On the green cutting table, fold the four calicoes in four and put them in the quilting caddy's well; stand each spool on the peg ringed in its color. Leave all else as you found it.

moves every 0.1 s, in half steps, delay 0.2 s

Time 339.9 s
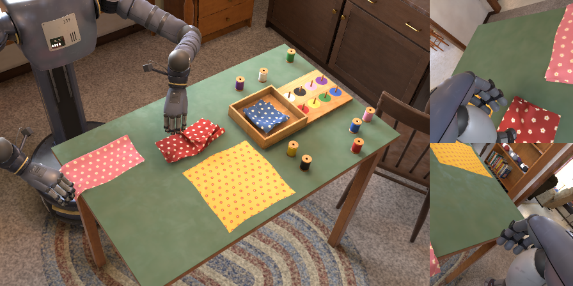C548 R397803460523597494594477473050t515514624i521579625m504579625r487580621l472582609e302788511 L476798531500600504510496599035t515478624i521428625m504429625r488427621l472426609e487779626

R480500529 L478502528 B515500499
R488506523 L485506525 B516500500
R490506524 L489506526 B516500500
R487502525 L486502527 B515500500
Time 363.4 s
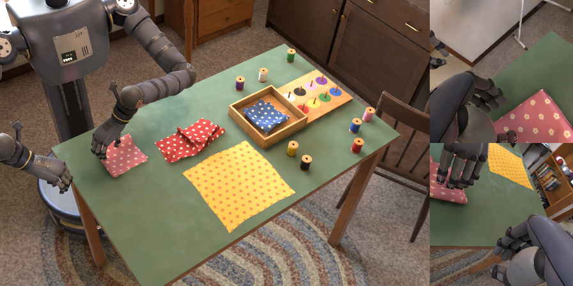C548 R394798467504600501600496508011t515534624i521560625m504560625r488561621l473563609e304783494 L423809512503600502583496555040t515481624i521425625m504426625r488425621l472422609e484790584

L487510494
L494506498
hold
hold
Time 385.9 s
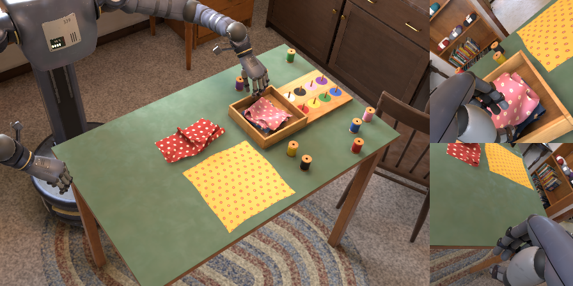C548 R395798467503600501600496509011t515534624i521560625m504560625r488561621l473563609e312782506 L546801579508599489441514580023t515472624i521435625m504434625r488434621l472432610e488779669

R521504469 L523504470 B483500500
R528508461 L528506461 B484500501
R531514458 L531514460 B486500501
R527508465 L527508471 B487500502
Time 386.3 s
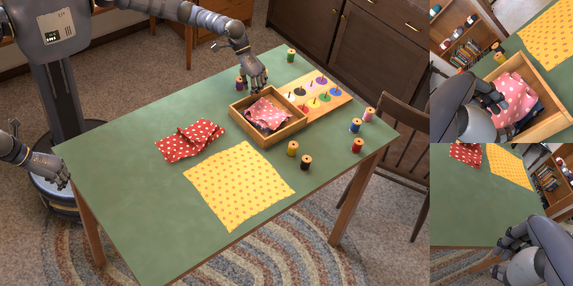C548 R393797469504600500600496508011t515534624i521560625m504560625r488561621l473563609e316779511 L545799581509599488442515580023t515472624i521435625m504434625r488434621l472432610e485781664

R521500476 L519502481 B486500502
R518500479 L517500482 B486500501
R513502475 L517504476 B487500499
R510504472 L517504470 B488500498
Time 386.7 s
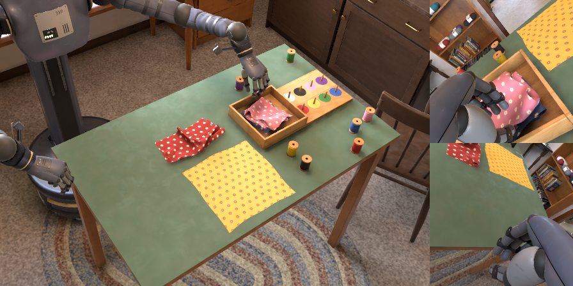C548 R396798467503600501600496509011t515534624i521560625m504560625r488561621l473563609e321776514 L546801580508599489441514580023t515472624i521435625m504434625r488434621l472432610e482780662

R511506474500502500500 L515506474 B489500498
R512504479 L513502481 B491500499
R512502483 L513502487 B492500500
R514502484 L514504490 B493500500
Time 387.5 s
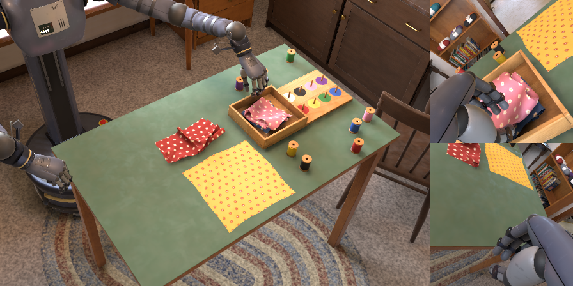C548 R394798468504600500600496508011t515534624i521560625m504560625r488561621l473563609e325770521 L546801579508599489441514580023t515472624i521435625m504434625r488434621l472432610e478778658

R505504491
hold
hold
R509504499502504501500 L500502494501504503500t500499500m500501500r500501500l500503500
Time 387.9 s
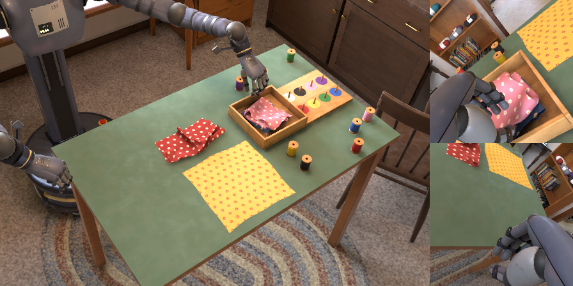C548 R394798468504600500600496508011t515534624i521560625m504560625r488561621l473563609e325769521 L546801579509599489441514580023t515472624i521435625m504434625r488434621l472432610e477778658

R518504504503508503500 L496502492503508503500t500495500i500504500m500504500r500505500l500505500
R524504510503510503500 L491502489503508503500
R530502517503510503500 L489502488505508504500t500496500i500504500m500504500
R536504523504512501500 L486502487504508506500t501493498i500503499
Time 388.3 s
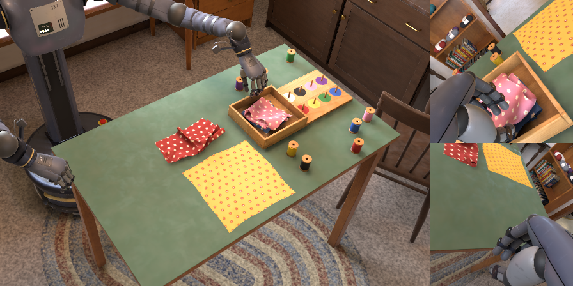C548 R396798469502600501600498504011t515534624i521560625m504560625r488561621l473563609e325770521 L544800579507599490444512582018t515470624i521437625m504437625r488437622l472436610e477777657

R544504526504512501500 L482500485504508506500t500499500i500501500
R550504532503510503500 L477502481502508505500t500494498i500503499m500501499
R557502538503510503500 L472502478503508503500t499502501i500499501m500500501
R558504541503510503500 L470504477505508504500t500497499i500501500m500502500
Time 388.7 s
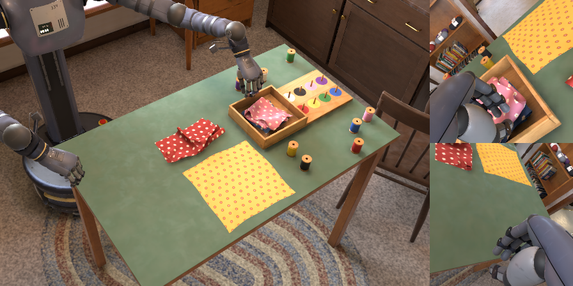C548 R402798474501600503600499496011t515534624i521560625m504560625r488561621l473563609e327772522 L541800577503600492448508585010t516464623i521440625m504439625r488439621l472437610e477777655

R558506539502510501500 L470504477504510506500t501492498i500504499m500503499
R560506540502510501500 L470504477502510505500t500503501i500499500m500499500
R560506542503510503500 L472506478502508505500
R560506542503510503500 L471508480504508506500t499507502i500497501m500498501
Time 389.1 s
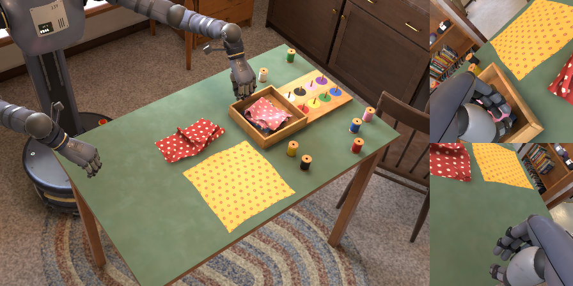C548 R415798485500600505599501488011t515534624i521560625m504560625r488561621l473563609e332775524 L533800572500600495454504589002t516460622i521443624m504442624r488439621l472437610e477777653

R560506542504510501500 L469508479505508504500
R560508542504512501500 L470510477503508503500
R558510541503512503500 L470512477502508505500
R560510542503510503500e522498510 L471512480504508506500
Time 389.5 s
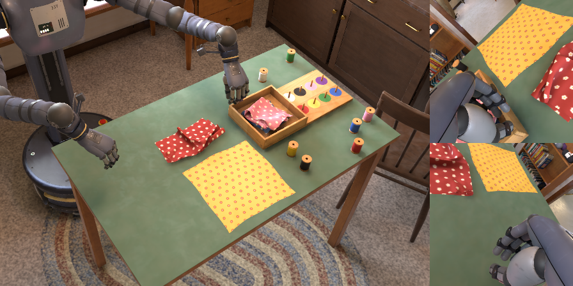C548 R426799494498600507598503482011t515534624i521560625m504560625r488561621l473563609e339775527 L526801569497600498459501591012t515466624i521440625m504439625r488439621l472437610e476778651

R560510542504510501500 L471514480504510506500
R560510542502510501500 L472516478502510505500
R560512542501510503500 L471518480503508503500
R558514541503510503500 L471520480505508504500
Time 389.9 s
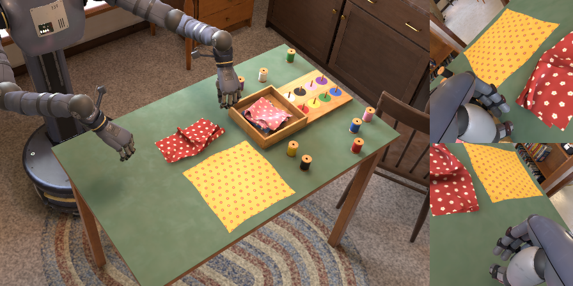C548 R439801505497599510596506473011t515534624i521560625m504560625r488561621l473563609e347775531 L518803564493600501466497594012t515467624i521440625m504440625r488439621l472437610e475779648

R560516542504510501500 L473522480504508506500
R560520540504510501500 L475522481502508505500
R558522539503512503500 L477526481503508503500
R558524541501512503500e529488520 L479530482505508504500
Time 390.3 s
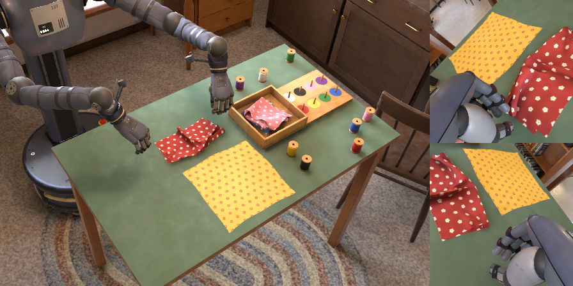C548 R451803515496599513594508466011t515534624i521560625m504560625r488561621l473563609e356774536 L511807561490599504472493596012t515467624i521440625m504440625r488439621l472437610e474780645

R558526541501510503500e523480519 L480532485504508506500
R555534536504510501500e527480520 L482534485502508505500
R554540533504510501500e528482524 L486536487502508505500
R546542526502508501500e524488521 L493534489503506503500
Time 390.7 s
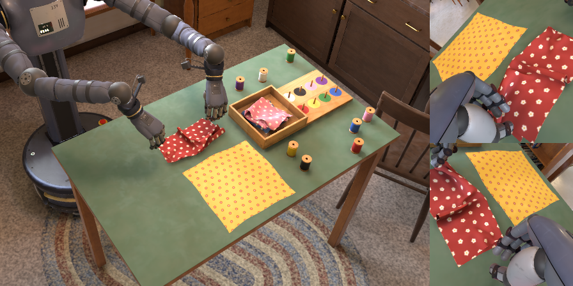C548 R462808524495599515590511459011t515534624i521560625m504560625r488561621l473563609e366770543 L506812558487599507478490597012t515467624i521440625m504440625r488439621l472437610e472782643

R538542519500506500500e516494516 L497532490501506503500
R526542509e509502510 L496528492
R520538503e504502501 L500524494502500501500
R516532497e496502494 L501518496
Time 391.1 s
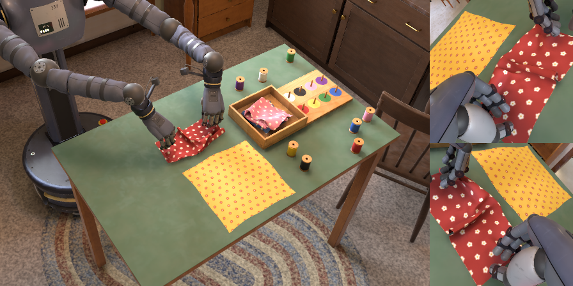C548 R469816531495599516588512454011t515534624i521560625m504560625r488561621l473563609e374766551 L504819557486599509483488598012t515467624i521440625m504440625r488439621l472437610e471784641

R512526496 L504514495500500500500
L503510497
R511506493
hold
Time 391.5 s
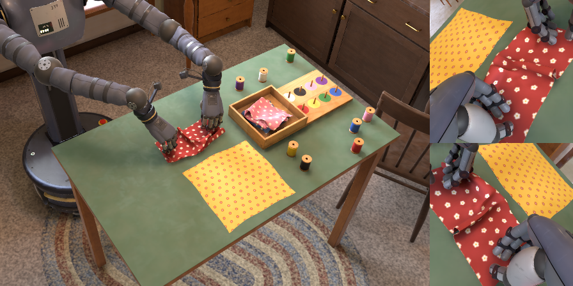C548 R470822532495599516588512454011t515534624i521560625m504560625r488561621l473563609e376767554 L503822557486598510483488598012t515467624i521440625m504440625r488439621l472437610e470785640

R511504493
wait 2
R511504491 L506504494
R511506491 L509504492
hold
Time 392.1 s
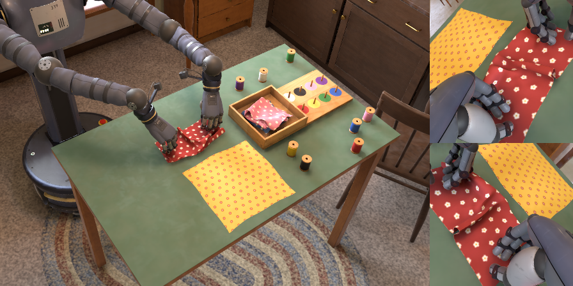C548 R470822532496599516588511454011t515534624i521560625m504560625r488561621l473563609e376767555 L503822557486598510483488598012t515467624i521440625m504440625r488439621l472437610e470786641

hold
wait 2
R511506493 L503508497
L503510497
R513506494 L503510497
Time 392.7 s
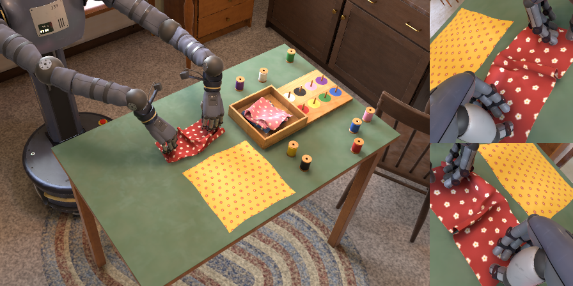C548 R471822531496599516588511454011t515534624i521560625m504560625r488561621l473563609e376767555 L504822556486598510483488598012t515467624i521440625m504440625r488439621l472437610e470785640

R513506494 L501510496
R511506493
hold
R506506494 L503508499
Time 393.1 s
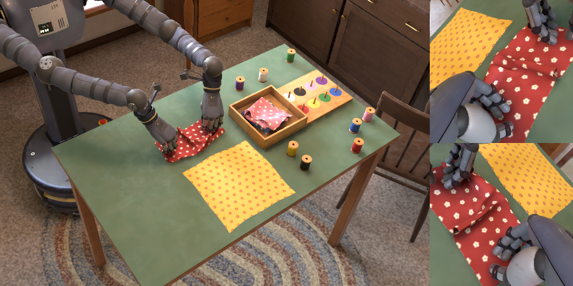C548 R471823531496599516588511454011t515534624i521560625m504560625r488561621l473563609e377767556 L503823556486599510483488598011t515467624i521440625m504440625r488439621l472437610e470786640

R501506496 L501508503m500498501
R497506497 L497508508
R492506499502500501500 L495506509
R487504502m499501500 L494506513
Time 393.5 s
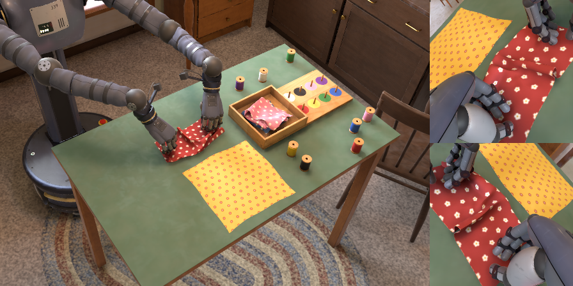C548 R470823532496599516588511454011t515534624i521560625m504560625r488561621l473563609e375768553 L503823557486599509483488598011t515467624i521440625m504441625r488439621l472437610e470786641

R482504502 L494506513
R482504504 L491506514
R479504506 L491504514
R479504506 L490504516
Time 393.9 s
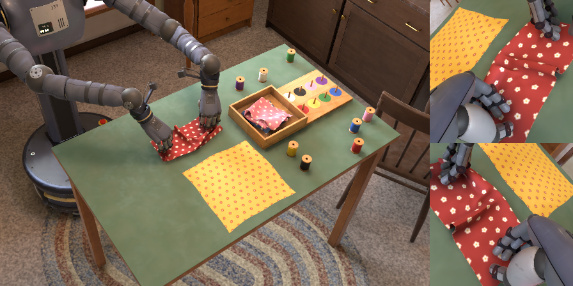C548 R466823533496599516588511454011t515534624i521560625m504560625r488561621l473563609e369771547 L501823559486599510483488598012t515467624i521440625m504440625r488439621l472437610e470788645

R482504504 L491504514m500499501
R482502504m501501501 L491504514
R479502506 L491506514
R479504506m501500500 L490506516
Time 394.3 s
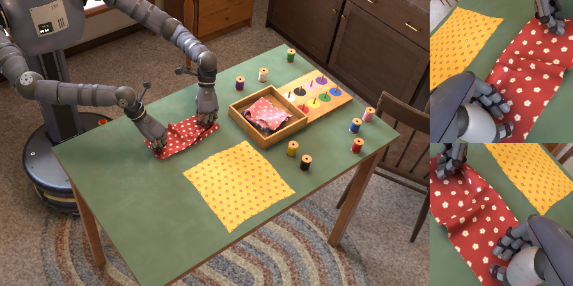C548 R461823535496599516588511454011t515534624i521560625m503560625r488561621l473563609e362773541 L499823563486599510483488598012t515467624i521440625m504439625r488439621l472437610e471790650

R479504506 L490506516
R479502506 L491506514
R482502504 L494504513
R486504504 L494504511m500499500
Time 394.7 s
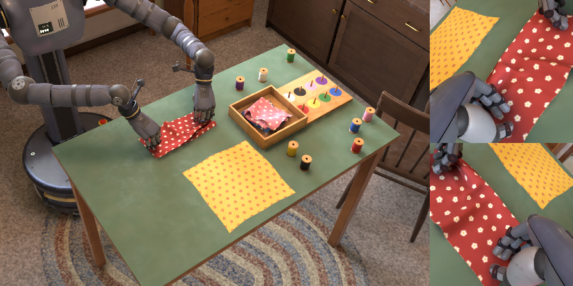C548 R456823536496599516588511454012t515534624i521560625m504561626r488561621l473563609e357774537 L496823566486599510483488598012t515467624i521440625m504439626r488439621l472437610e471791654

R489504502 L495504509m500500499
R491504501 L496506505
R494506500 L499504502
hold
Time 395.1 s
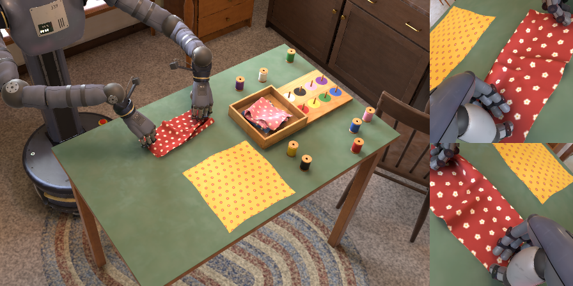C548 R452822538496599516588512454012t515534624i521560625m505561625r488561621l473563609e353775534 L494823569486599510483488598012t515467624i521440625m504439626r488439621l472437610e471792658

L503504499
Rm499500500
hold
R503502497 L503502497m500501501
R506496496m500499500 L503498497
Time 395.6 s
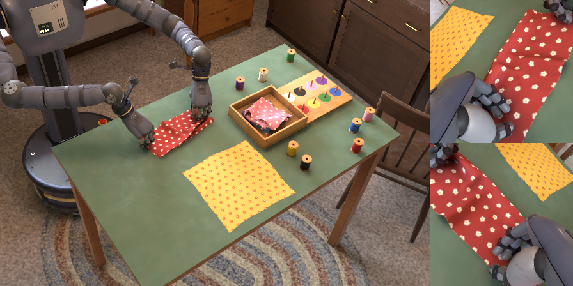C548 R450823538496599516588512454012t515534624i521560625m504561625r488561621l473563609e352776534 L493823570486598510483488598012t515467624i521440625m504439625r488439621l472437610e471792659

R508488494 L502494494
R515484493 L503488492
R523484489499500502500 L501484490
R530488485m500501500 L503484486
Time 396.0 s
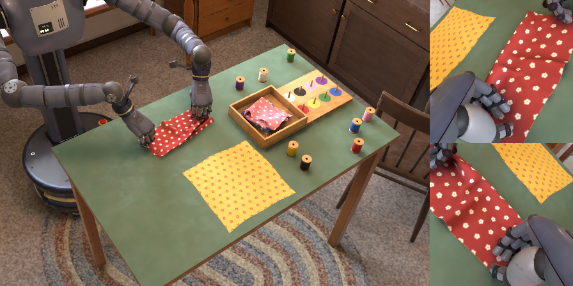C548 R451821538495599516588512454011t515534624i521560625m504560625r488561621l473563609e352775534 L493822570486598510483488598012t515467624i521440625m504440626r488439621l472437610e471792659

R533494484 L504490482
R536500483 L503500480
R535506484 L503508480
R530516485 L504516482
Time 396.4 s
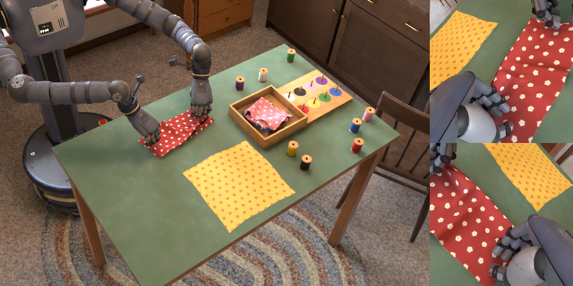C548 R456818535495599516588512454012t515534624i521560625m504561625r488561621l473563609e358772537 L493818568486598510483488598012t515467624i521440625m504440626r488439621l472437610e472790656

R526522486500500500500e513488506 L504520489
R518524489e504488499 L503520492
R511518493e496492492 L501516496
hold
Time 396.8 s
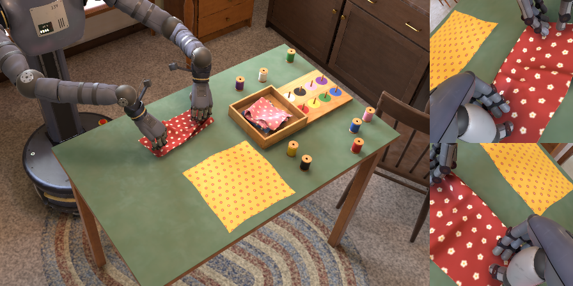C548 R462821533494598516588513454012t515534624i521560625m504561625r488561621l473563609e364771542 L494821565486598510483488598012t515467624i521440625m504440626r488439621l472437610e471791653

R506504496
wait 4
R503506497 L501506496
R505508498 L501510496
R506508496 L501512496
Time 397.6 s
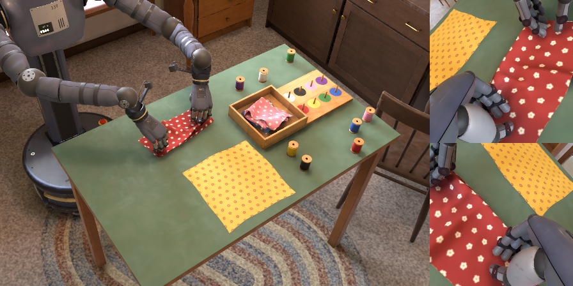C548 R462822533495599516588512454012t515534624i521560625m504561625r488561621l473563609e365770542 L493822565486598510483488598012t515467624i521440625m504440626r488439621l472437610e471791653

R506508496 L503512499
Lm500499500
R505508498
L503510497m500498500
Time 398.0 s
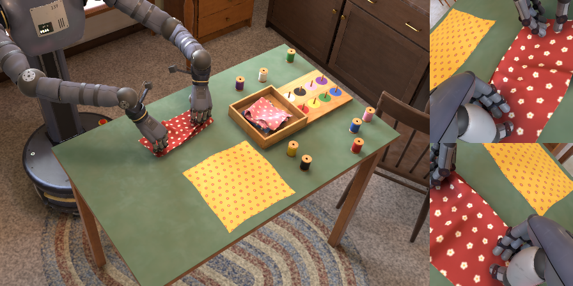C548 R462823533495599516588512454012t515534624i521560625m504561625r488561621l473563609e365770543 L493823565486599510483488598011t515467624i521440625m504441625r488439621l472437610e470792653

R505510498
R503510499 L500510500
R500508500m500501501 L499508502m500497501
R497508503 L497508503m500497502
